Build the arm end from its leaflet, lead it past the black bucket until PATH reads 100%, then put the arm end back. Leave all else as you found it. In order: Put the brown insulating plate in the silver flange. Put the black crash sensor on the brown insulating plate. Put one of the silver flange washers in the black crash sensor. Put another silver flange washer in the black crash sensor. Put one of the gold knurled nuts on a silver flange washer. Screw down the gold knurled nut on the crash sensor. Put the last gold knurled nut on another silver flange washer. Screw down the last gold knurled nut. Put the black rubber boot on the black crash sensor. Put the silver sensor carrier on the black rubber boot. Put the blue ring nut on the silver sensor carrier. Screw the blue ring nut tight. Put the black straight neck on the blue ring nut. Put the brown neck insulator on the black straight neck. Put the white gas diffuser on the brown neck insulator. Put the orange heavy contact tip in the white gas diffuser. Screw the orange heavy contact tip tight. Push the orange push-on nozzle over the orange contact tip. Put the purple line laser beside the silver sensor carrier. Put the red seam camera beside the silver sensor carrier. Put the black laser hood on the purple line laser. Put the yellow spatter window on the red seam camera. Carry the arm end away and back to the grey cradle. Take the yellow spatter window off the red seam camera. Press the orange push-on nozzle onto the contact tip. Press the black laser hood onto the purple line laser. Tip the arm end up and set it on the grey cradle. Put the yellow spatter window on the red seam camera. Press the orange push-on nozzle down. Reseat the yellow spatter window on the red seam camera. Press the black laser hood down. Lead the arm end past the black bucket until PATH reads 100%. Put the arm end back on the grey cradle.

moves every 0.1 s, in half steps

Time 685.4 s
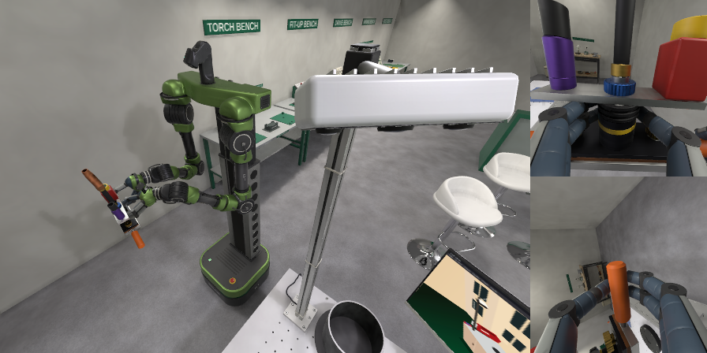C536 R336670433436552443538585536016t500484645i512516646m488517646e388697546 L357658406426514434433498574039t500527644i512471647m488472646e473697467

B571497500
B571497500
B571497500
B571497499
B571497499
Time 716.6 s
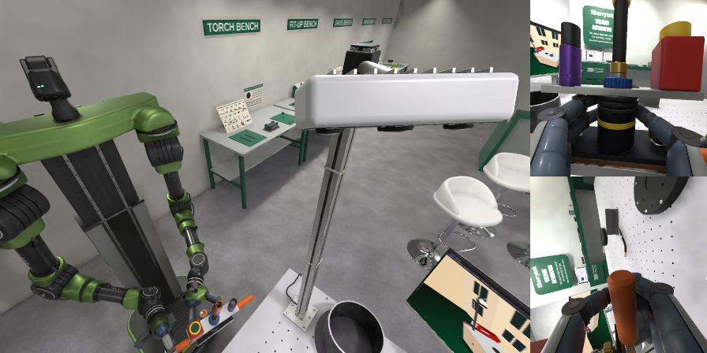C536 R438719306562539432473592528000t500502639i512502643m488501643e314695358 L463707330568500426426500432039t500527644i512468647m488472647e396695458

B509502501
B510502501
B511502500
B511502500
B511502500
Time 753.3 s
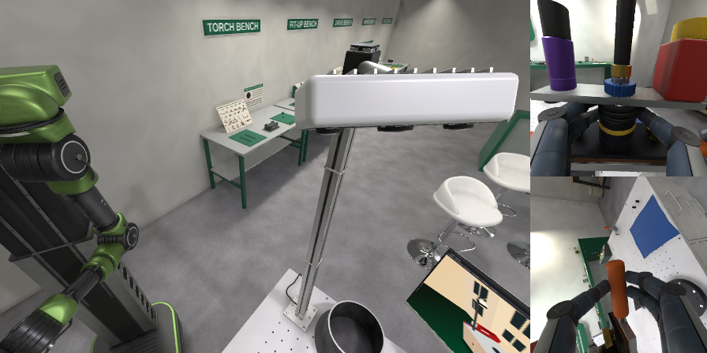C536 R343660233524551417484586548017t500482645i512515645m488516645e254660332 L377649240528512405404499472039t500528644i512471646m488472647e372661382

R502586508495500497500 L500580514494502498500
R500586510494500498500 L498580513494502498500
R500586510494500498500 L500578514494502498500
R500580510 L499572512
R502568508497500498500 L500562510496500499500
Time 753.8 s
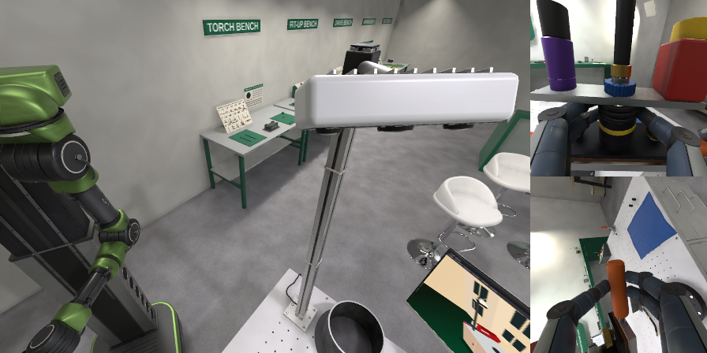C536 R344677234524547415485588545017t500482645i512515645m488516645e253659333 L377665241528508404404500472039t500528644i512471646m488472647e372661386

R500546507 L499540509
hold
R499510504i500476488m500474486
hold
hold
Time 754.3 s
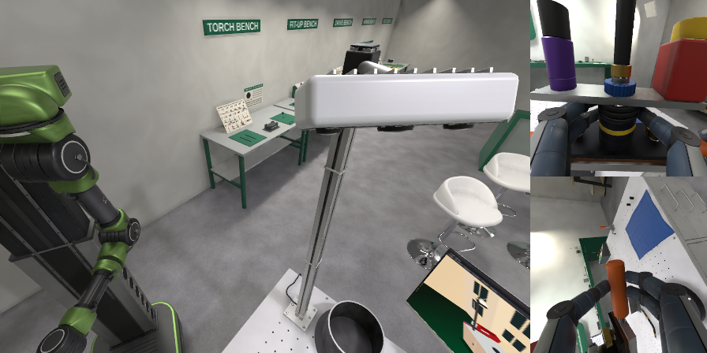C536 R344683235525546415486589544016t500482645i512515645m488516645e253659332 L377671242528507404404500472039t500528644i512471646m488472647e372660386

hold
L498494503
R499506502e503508499 L498500503e498508499
R499518502e503520499 L498512503e498520499
R498534503e503538499 L498528503e498536499
R498550503e503550499 L498546503e498550499
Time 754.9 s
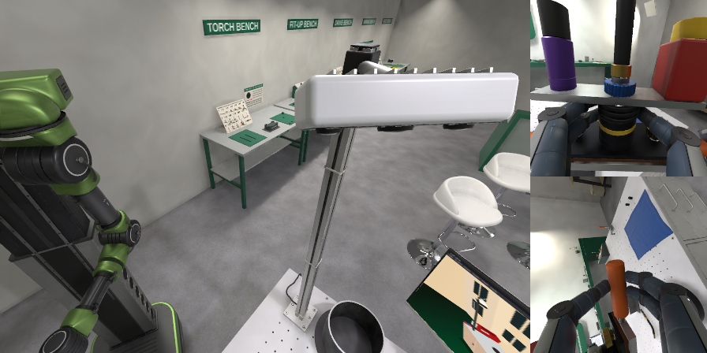C536 R344686235525546415486589544016t500482645i512515645m488516645e253662332 L377674242528507404404500472039t500528644i512471646m488472647e372663386

R498566503e504558498 L498560503e498558499
R501570503e504560498 L499564504e498560499
R501566503e504560498 L499560504e498560499
R501560503e504560498 L499554504e498560499
R498556503e501560498 L497550505e500560500
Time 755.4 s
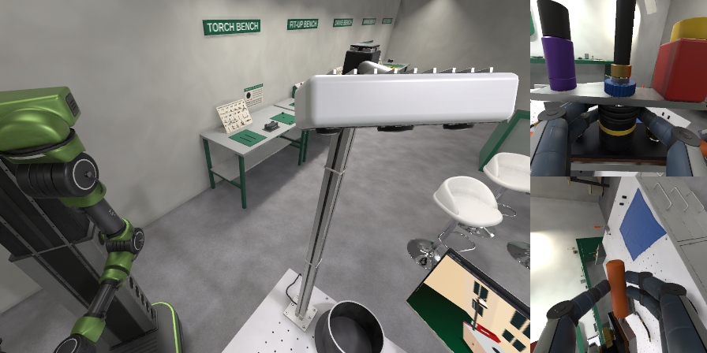C536 R344699235525546415486589544016t500482645i512515645m488516645e253673332 L378687242528507404404500472039t500528644i512471646m488472647e372674386

R498556503e501560498 L497550505e500560500
R498558503e503560499 L497552505e500560500
R499556502e503560499 L498550503e498560499
R499558502e503560499 L498552503e498560499
R499558502e503560499 L498552503e498560499
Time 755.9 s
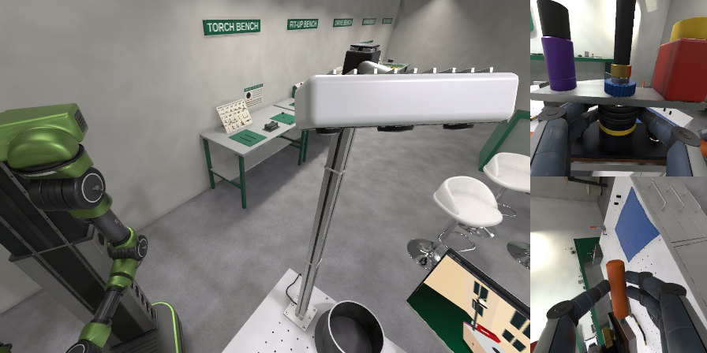C536 R344710235525546415486589544016t500482645i512515645m488516645e253684332 L377698242528507404404500472039t500528644i512471646m488472647e372685386

R499556502e501560498 L498550503e498560499
R499548504e500560500 L498542503e500560500
R499532504e500548500 L498526503e499548502
hold
hold
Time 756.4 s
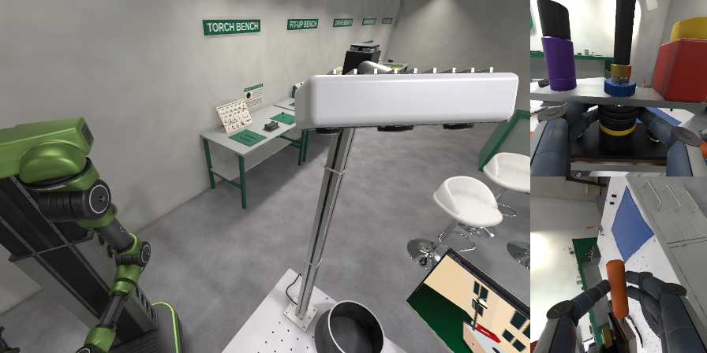C536 R344718235525546415486589544016t500482645i512515645m488516645e253694332 L377705242528507404404500472039t500528644i512471646m488472647e372695386

R499502502
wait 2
L498494503
hold
B499500498
B494502492
B487505483
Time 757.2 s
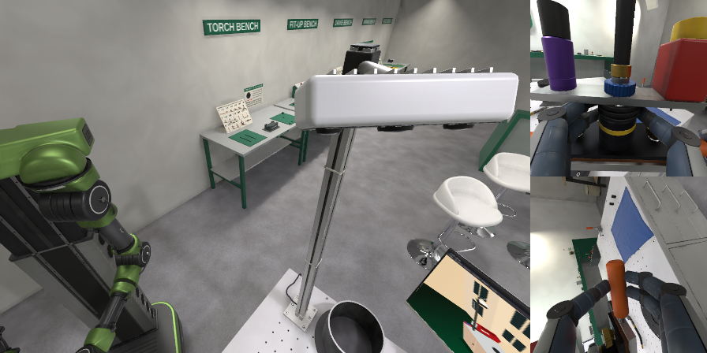C536 R343718235524547415486589544016t500482645i512515645m488516645e253694333 L376706241527507404404500473039t500528644i512471646m488472647e372695386

B479508473
L496490512497502501500 B472511463
L498490510 B465514454
B459517445
B453520438
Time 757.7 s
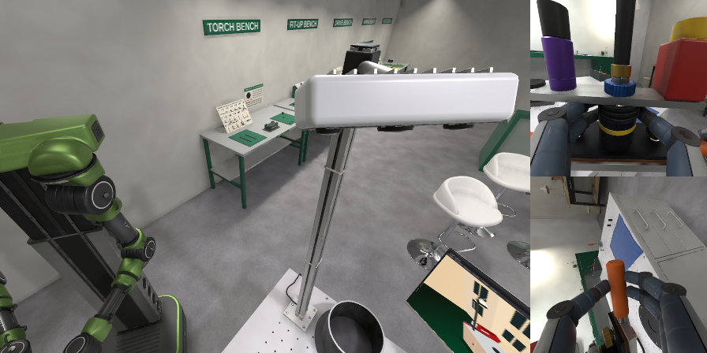C536 R324718249512546412492589546016t500482645i512515645m488516645e249694359 L358706251513507401401500487039t500528644i512471646m488472647e374695395

B449522431
B445524425
B442526420
R502498504 B439528417
B437529415
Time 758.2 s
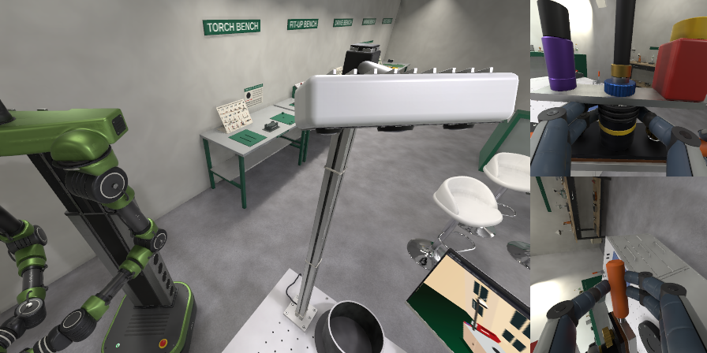C536 R295718281488546412505589546016t500482645i512515645m488516645e252694407 L328706274487507401401500513039t500528644i512471646m488472647e382695409

B436529414
B436528414
B438528415
B440527417
B442526421
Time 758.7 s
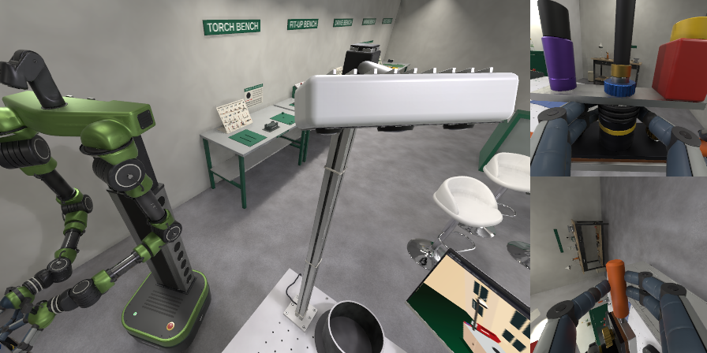C536 R274718326462546420518589542016t500482645i512515645m488516645e270694459 L304706309458506410409500543039t500528644i512471646m488472647e395695421

B446524427
B450522433
B455519439
B460516447
B467513456
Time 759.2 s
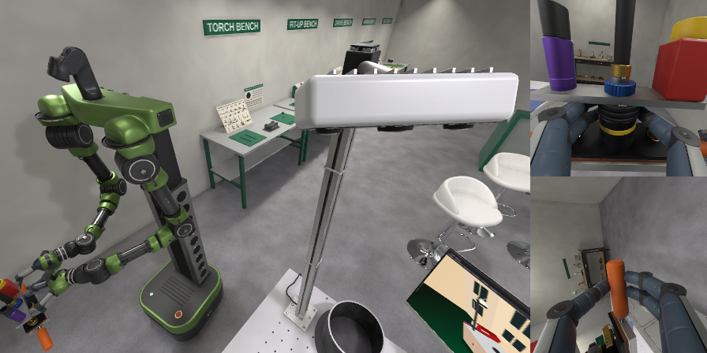C536 R268718364445546431528589537016t500482645i512515645m488516645e295694493 L293706340438506422422500562039t500528644i512471646m488472647e407695428

B474510465
B481507474
B489505484
L500494500502502501500 B495502494
B496500498
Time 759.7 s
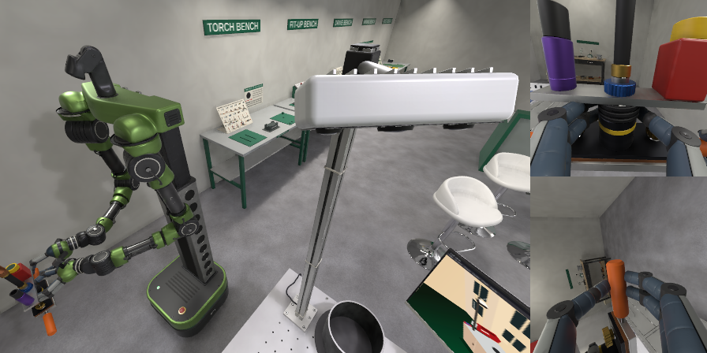C536 R268718377439546435531589535016t500482645i512515645m488516645e305694504 L291706351432506427427500569039t500528644i512471646m488472647e412695430

B490500496
B483501492
B476501489
B469501487
B463502484
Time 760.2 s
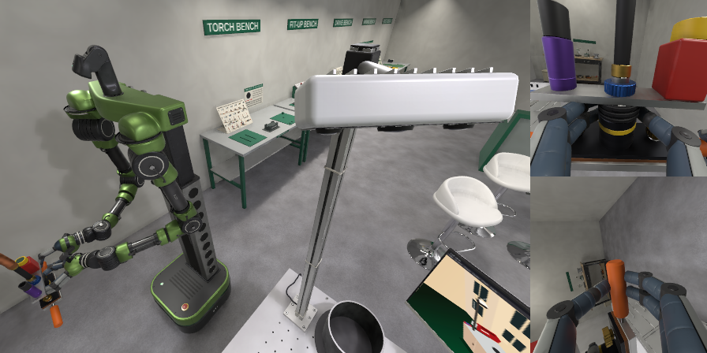C536 R270718387437546437532589534016t500482645i512515645m488515645e311694514 L293706360429507430429500571039t500528644i512471646m488472647e417695436

B457503481
B452503478
B447503475
B443503473
B438504471
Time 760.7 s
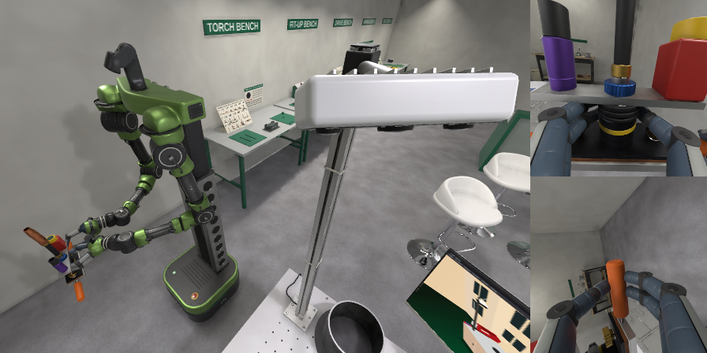C536 R280718414433546442534589531016t500482645i512515645m488516645e331694537 L300706386424507436435500576039t500528644i512471646m488472647e429695451

B433504470
B430505468
Rt500528487i500477489m500474487 B428505467
B426505466
B423505465
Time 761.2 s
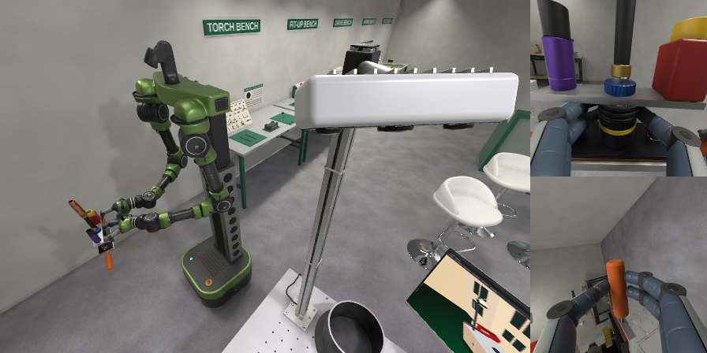C536 R298718451427546450538589527016t500482645i512515645m488516645e362694568 L314706421417507445444500583039t500528644i512471646m488472647e450695471

B422506464
B422506464
B422505465
B423505465
B424505465
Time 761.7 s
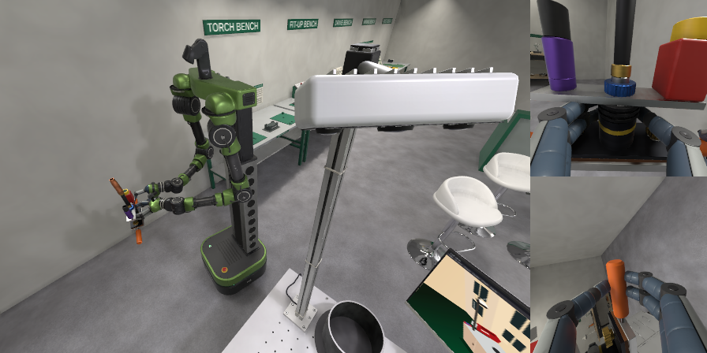C536 R322718490421546460541589522016t500482645i512515645m488516645e401694597 L335706458411507455455500589039t500528644i512471646m488472647e476695491

B426505466
B428505467
B432505469
B435505470
B439504472
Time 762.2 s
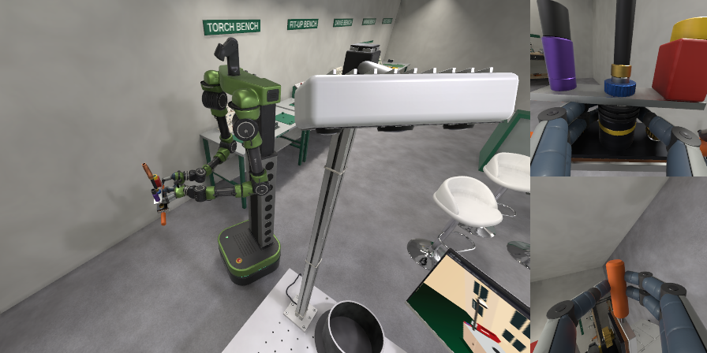C536 R348718522417546469543589517016t500482645i512515645m488516645e439694619 L357706489406507466466500594039t500528644i512471646m488472647e501695505

B444503474
B449503477
B454503479
B459502482
B466501484
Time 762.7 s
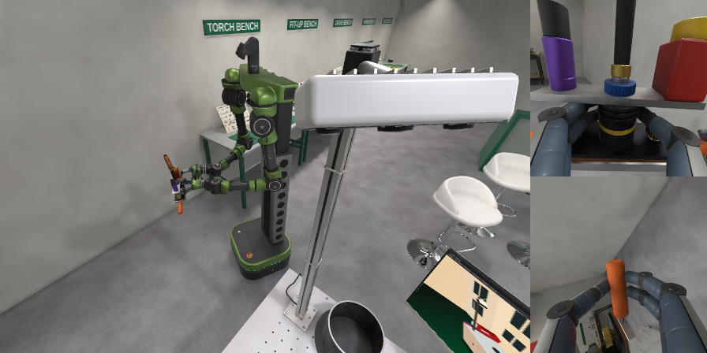C536 R369718543415546476544589514016t500482645i512515645m488516645e467694633 L375706509404506474474500596039t500528644i512471646m488472647e519695513

B472501487
B479501490
B485501493
B492501496
B495500498
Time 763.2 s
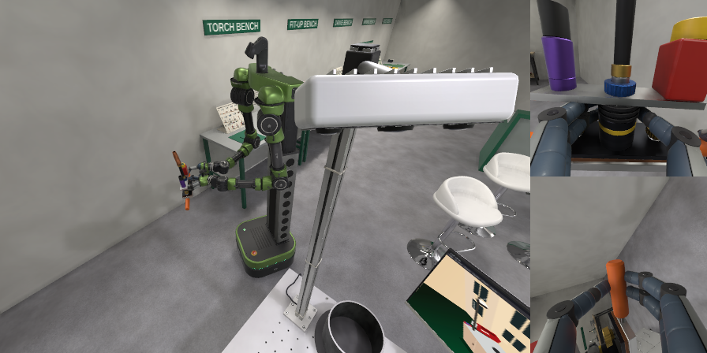C536 R378718551414546479545589512016t500482645i512515645m488516645e479694637 L383706517403506477477500597039t500528644i512471646m488472647e527695516

B493497497
B486493493
B478489489
B470486485
B462483482
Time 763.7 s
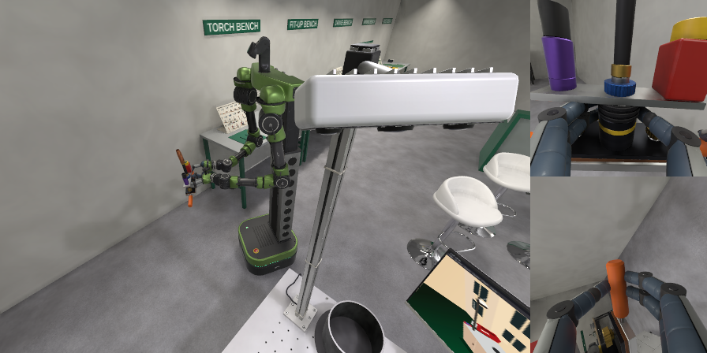C536 R383718561413547482545588511016t500482645i512515645m488515645e487694645 L387706527402507480480499598039t500528644i512471646m488472647e532695522

B455481478
B449478475
B444476472
B440474470
B436473469
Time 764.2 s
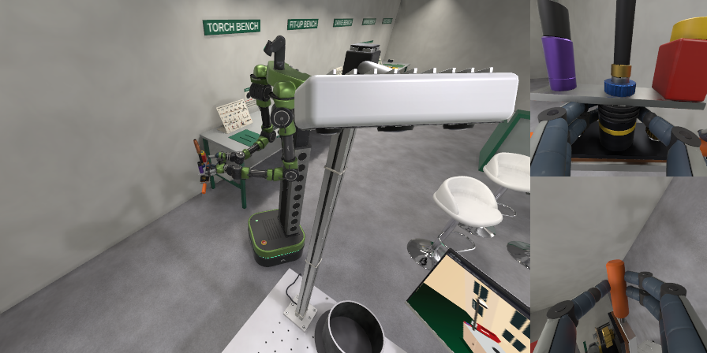C536 R403718592412546490546589507016t500482645i512515645m488516645e514694667 L404706558401507489489500599039t500528644i512471646m488472647e548695540

B433472467
B431471466
B431470466
B431470466
B432471466
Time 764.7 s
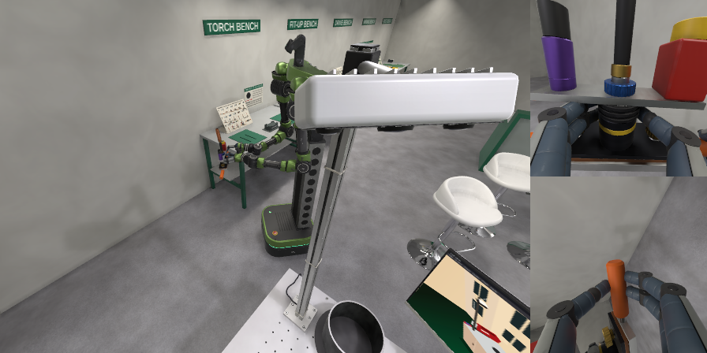C536 R433718631411546500546589501016t500482645i512515645m488516645e552694691 L430706597400507501501500600039t500528644i512471646m488472647e571695562

B434472467
B437473469
B440475471
B445477473
B451479476
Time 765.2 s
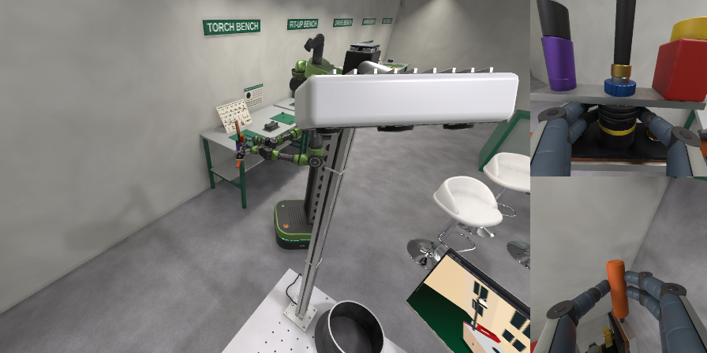C536 R465718663412546510546589496016t500482645i512515645m488516645e589694709 L458706629401507511511500599039t500528644i512471646m488472647e593695579

B458481479
B464484482
B471487486
B479490490
B488494494
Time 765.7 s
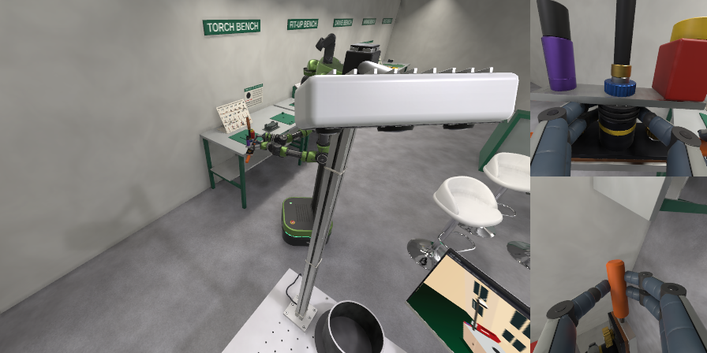C536 R484718679413546515546589493016t500482645i512515645m488516645e610694717 L475706645402506517517500598039t500528644i512471646m488472647e607695587

B495497497
B498495496
B496488493
B493480487
B489471482
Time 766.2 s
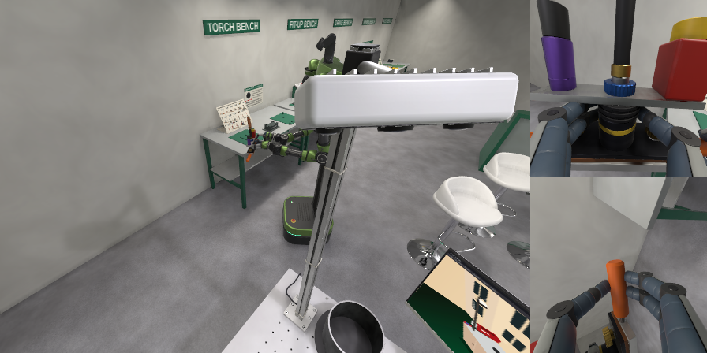C536 R486718685413547517546588493016t500482645i512515645m488516645e615694722 L476706652402507520520499598039t500528644i512471646m488472647e608695592

B487463476
B484455472
B481449468
B479444465
B477440462
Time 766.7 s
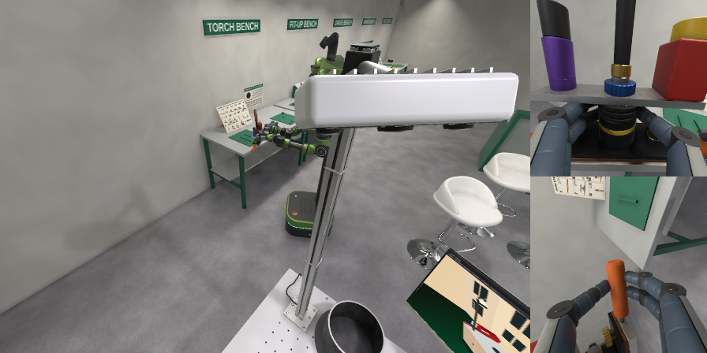C536 R500718721415546526545589488016t500482645i512515645m488515645e632694744 L488706689405507530530500595039t500528644i512471646m488472647e612695615

B476436459
B474433457
B474431456
B473429456
Rt500529486 B473429456
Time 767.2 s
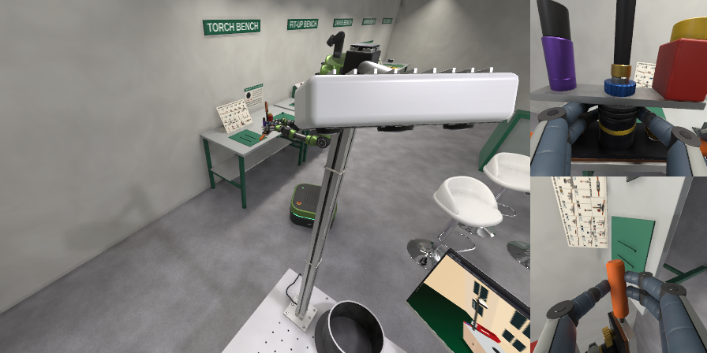C536 R528718771420546538542589481016t500482645i512515645m488515645e661694774 L510706741410507544544500590039t500528644i512471646m488472647e622695649

B474431456
B475434457
B476437460
B477441463
B480446466
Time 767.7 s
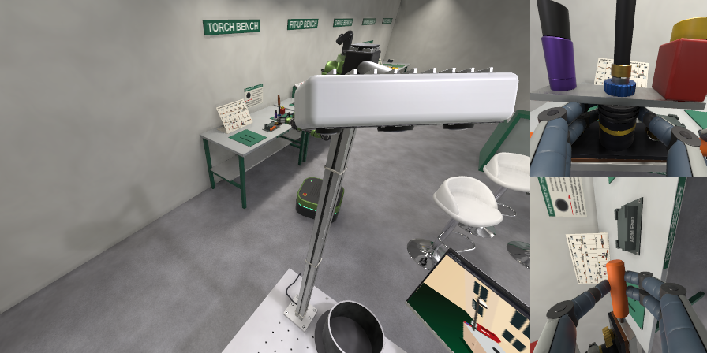C536 R561718815427546550539589475016t500482645i512515645m488516645e693694798 L540706788418507556556500583039t500528644i512471646m488472647e637695680

B482452469
B485459473
B488466478
B491474484
B494482489
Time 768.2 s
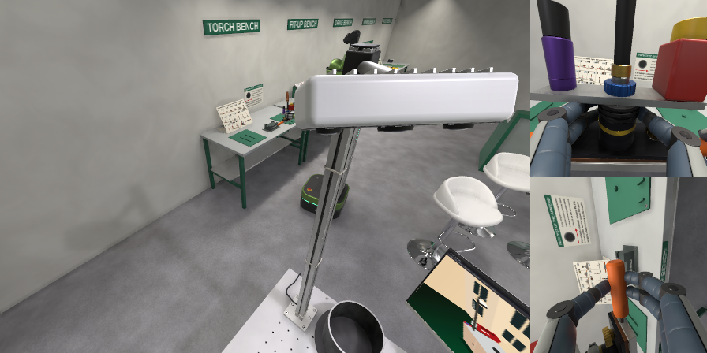C536 R585718839431546556537589472016t500482645i512515645m488516645e714694810 L561706814423507563564500577039t500528644i512471646m488472647e647695698

B497491494
hold
hold
hold
hold
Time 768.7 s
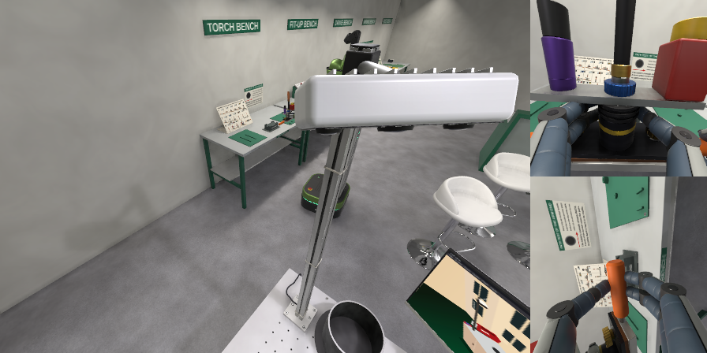C536 R587718840432546557537589471016t500482645i512515645m488516645e717694811 L562706816424507564564500577039t500528644i512471646m488472647e648695700

hold
hold
hold
hold
hold
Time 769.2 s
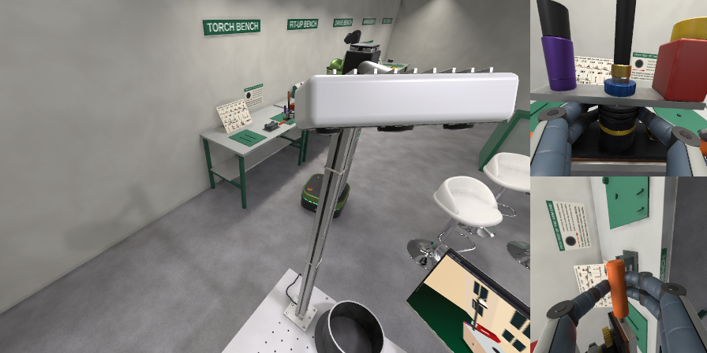C536 R587718841432546557536589471016t500482645i512515645m488516645e717694811 L563706816424507564564500576039t500528644i512471646m488472647e649695700

L502492497502500501500 B501500500
R504498498 L504492498 B508500498
B519501495
B533501491
B544502489
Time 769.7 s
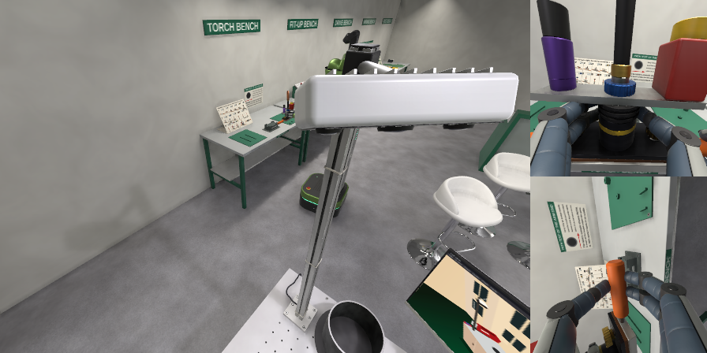C536 R584717844432546558536589471016t500482645i512515645m488516645e711694814 L559705820424505565565500576039t500528644i512471646m488472647e642695703

B553502487
L493498503499502497500 B558502485
L500494500 B559501484
B556501485
B550502487
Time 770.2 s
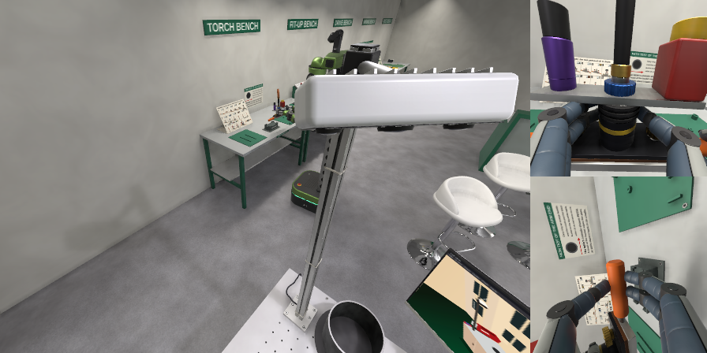C536 R562718865436547561535588469016t500482645i512515645m488516645e690694826 L536706842428507569569500572039t500528644i512471646m488472647e615695720

B541502490
B529501493
B515500496
hold
hold
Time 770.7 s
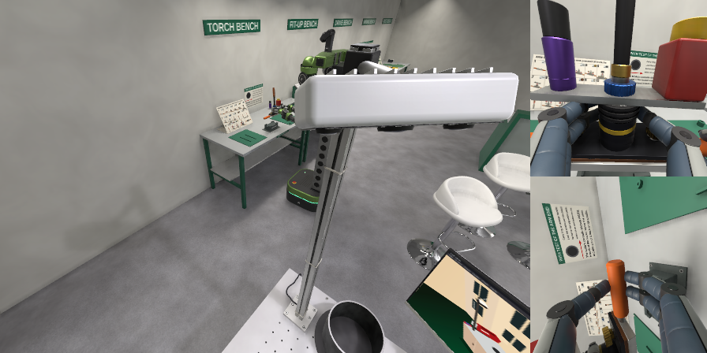C536 R554718874437547562534588468016t500482645i512515645m488515645e681694833 L527706852430507571571500570039t500528644i512471646m488472647e603695727

hold
hold
hold
hold
hold
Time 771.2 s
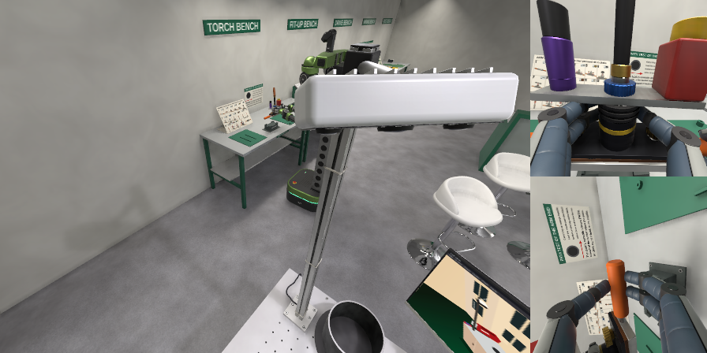C536 R554718873437547562534589468016t500482645i512515645m488516645e681694832 L527706851430507571571500570039t500528644i512471646m488472647e603695728

hold
hold
hold
hold
hold
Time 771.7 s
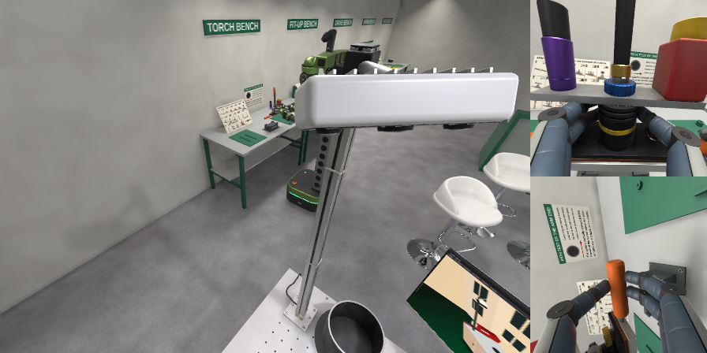C536 R554718873437546563534589468016t500482645i512515645m488516645e681694833 L528706851430507571571500570039t500528644i512471646m488472647e603695728

R492516512502498501500 L495510511502498501500
R482534526501496503500 L487528523
R470554543502494504500 L479548537502494504500
R464566553501492506500 L471560546502494504500
R460576558501492506500 L469568549504492505500
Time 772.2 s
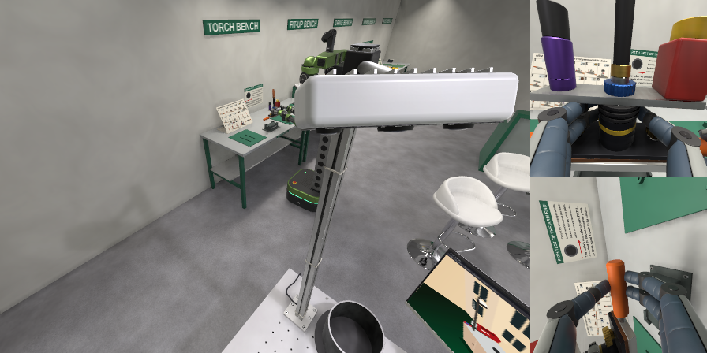C536 R550724878435545561533590470016t500482645i512515645m488516645e676695831 L525712856428505569569501572039t500528644i512471646m488472647e599696733

R461582556501492506500 L471574548501492506500
R469588544501492506500 L479578537501492506500
R478590531501492506500 L487580525501494506500
R489580516 L496574512502496504500
R495566507 L499560504
